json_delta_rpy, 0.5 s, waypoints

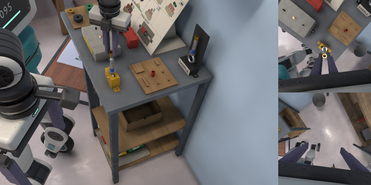R 377 -285 333, 0 0 -100, 0 -100 0, 128. L 347 212 171, 0 0 -100, 100 -7 0, 18. Base. Camera 599 -476 831, -12 62 -77, 96 26 6

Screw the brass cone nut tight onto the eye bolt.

{"right": {"position": {"x": -0.3, "y": 0.1, "z": 0.3}}, "left": {"position": {"x": 0.5, "y": 0.5, "z": -6.8}, "grip": 0.10}, "base": {"forward": -0.2, "left": -0.1, "turn_left": 0.0}}
